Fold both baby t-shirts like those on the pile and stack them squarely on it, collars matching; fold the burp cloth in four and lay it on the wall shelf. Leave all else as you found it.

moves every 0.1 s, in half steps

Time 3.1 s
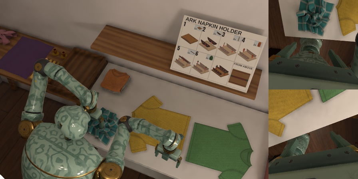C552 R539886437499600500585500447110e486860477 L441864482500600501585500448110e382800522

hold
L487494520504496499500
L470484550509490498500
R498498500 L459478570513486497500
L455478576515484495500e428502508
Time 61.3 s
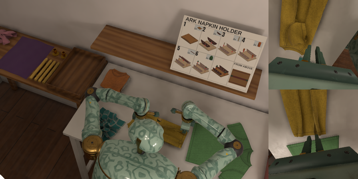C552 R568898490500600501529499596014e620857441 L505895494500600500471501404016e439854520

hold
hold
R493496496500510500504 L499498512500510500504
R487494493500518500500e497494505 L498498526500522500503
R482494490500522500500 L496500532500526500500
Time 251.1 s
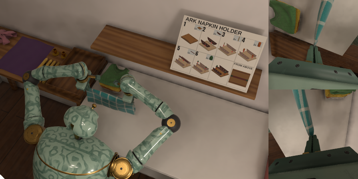C552 R492863517508597523532476592002e540828458 L429863540508597523469524408003e357833531

hold
hold
hold
hold
hold
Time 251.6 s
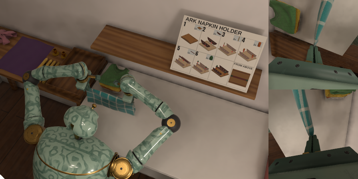C552 R492863517508597523532476592002e540828458 L429863540508597523469524408003e357833531

hold
hold
hold
hold
hold
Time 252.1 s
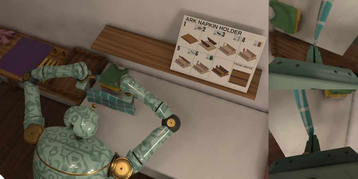C552 R492863517508597523532476592002e540828458 L429863540508597523469524408003e357833531

hold
hold
R493500486498498501500 L495500486498500501500
R488502472495498503500 L488500472496502501500
R482502455491500504500 L482500455491502502500
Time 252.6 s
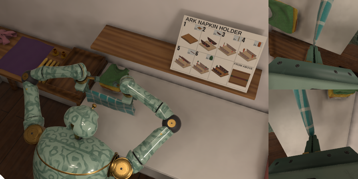C552 R491863513507598520531478593002e541828457 L428863536508598520468522408003e356832531

R477504443486500505500 L477504443488500505500
R474506438485500505500 L474506438486500507500
R474508436485500505500 L474508436484500506500
R474512436482500506500 L474512436482500506500
R476516437482500506500 L474516438482500506500
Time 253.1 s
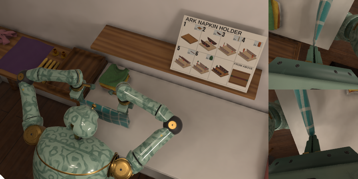C552 R484866497502600507532493595002e542824453 L421866519503600507467507406003e351828528

R477522441482500506500 L475524441482500506500e485498494
R478530447480500507500 L478532447480500507500e486490490
R487542468482500506500 L487542468482500506500e490502498
R498550491485500505500 L498548491485500505500
R506552516489500504500 L506550516489500504500
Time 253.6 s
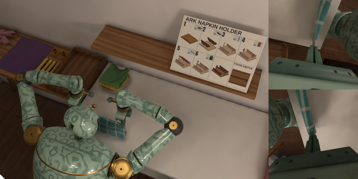C552 R481876488498600492532508594002e543828454 L418876511498600493467493406003e348830528

R511546531493500502500 L513546532493500502500
R515540541495500503500 L515540539495500503500
R518536545496500501500 L518534543496500501500
R520534546496500501500 L519532548496500501500
R518532543496500501500 L518532545496500501500
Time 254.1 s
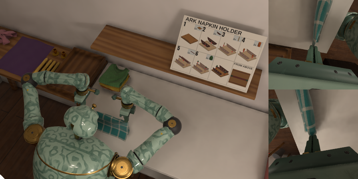C552 R485888500495599485531516594002e543838460 L422888523495599486468485407003e353839532

R514526534498500501500 L516526535496500501500
R510518525498500501500 L512518526496500501500
R505508514 L505508514
hold
R500498498
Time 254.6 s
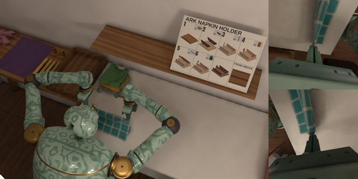C552 R487891505494598483531518593002e542842463 L424891528494598483468482407003e356843534

hold
L500498498
hold
R500500500 L500500500
R500502502 L501500502
R500502502
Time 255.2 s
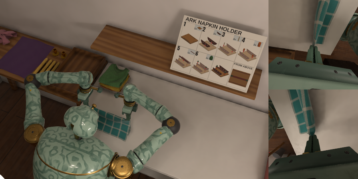C552 R487892505494598483531518593002e542842463 L425891528494598484468483407003e356843534

L500500500
hold
hold
R504504507498502500500 L503506505500498500500
R508512516 L507514514498498500500
R512522528498502501500 L512524526496500501500
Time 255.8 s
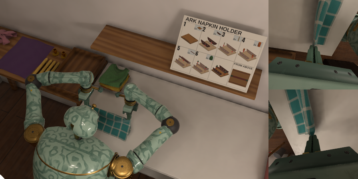C552 R489894508494598482532519593002e541843464 L426894531494598482469482407003e357844535

R514530534498500501500 L514530534496500501500
R516534537498500501500 L514534536
R514534536498500501500 L514534536498500500500
R514534534 L514534534498500501500
R514536534498500500500 L514536534
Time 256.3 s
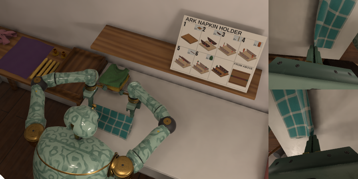C552 R493904518493598479532522592002e538850469 L430904541493598479469478408003e362851536

R514536534498500500500 L516536535498500500500
R512534534498500501500 L514534536
R512526528 L512526528498500500500
R508518518500500500500 L509518521
R504508509
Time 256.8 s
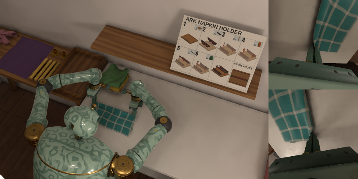C552 R496911525492597477532524592002e534856474 L433911548493597477469476408003e368857537

hold
R500502500 L500500500
L500500500
hold
hold
R500502500500500500515 L500500500500500502507
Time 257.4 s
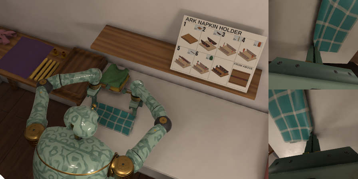C552 R496911526492597477532524592002e534856474 L433911548493597477469476408003e369857537

R500502502500498500518 L501498502500500502517
R501500502 L501498504
R501496502 L501496504
R500496502
R500496502500500498504 L502496500502500500504
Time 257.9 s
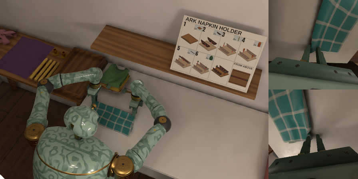C552 R496911527492597477531524592024e533857475 L433911550492597477469476408024e370857537

R501486502505500497500 L501486502504500499500
R501474502507500498500 L501474502507500498500
R500468498507500498500 L499468498507500498500
R498466493507502498506 L498468493507500498506
R495464486507508498500 L495466488507494498500
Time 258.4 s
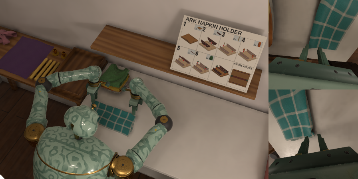C552 R496904527495598483533518593030e534852473 L433904549494598483469482407030e368853537

R492466482507516498500 L494466484508486500500
R491474479505526497500e514484485 L493474480506478501500
R489484479503532497500 L495484478504470501500
R489490479501534496500 L494490480504466501500
R489492477501534496500 L495492478503466503500
